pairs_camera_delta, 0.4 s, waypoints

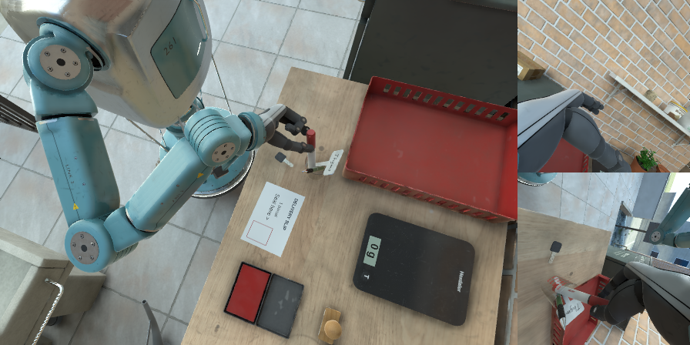R 100 -66 590, 85 36 38, 13 -84 52, 8, tips 17 30 125, 15 60 126, 6 45 63. L 95 -325 389, 2 98 -19, -99 4 13, 96, tips 15 12 123, 21 -106 124, 4 -106 125. Camera 679, -9 -33 -94

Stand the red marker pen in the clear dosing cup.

R: position x=+4 y=+11 z=+19 grip=-8 thumb thumb_x=+0 thumb_y=+8 thumb_z=-2 index index_x=+1 index_y=-8 index_z=-2 middle middle_x=+0 middle_y=+0 middle_z=+0 | L: position x=+0 y=+0 z=+0
